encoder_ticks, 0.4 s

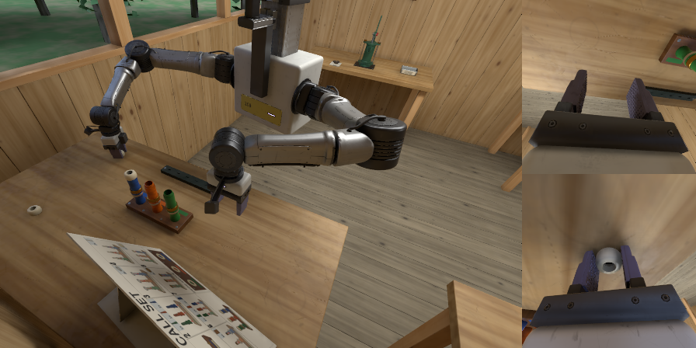R joints 99 60 -122 94 -87 66 -100, 516 -417 15, 0 0 -100, -74 -67 0, 35. L joints 111 47 -108 102 -76 85 -115, 523 246 199, 0 0 -100, 21 -98 0, 60. Torso joints 454. Base. Camera 825 552 692, -61 -43 -67, -62 78 6
3179,2736,659,3122,1058,2800,910,35,3316,2579,817,3214,1183,3014,742,60,454,0,0,2048

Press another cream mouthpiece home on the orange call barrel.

3225,2746,677,3150,1061,2856,926,29,3316,2579,817,3213,1183,3014,742,60,454,0,0,2048
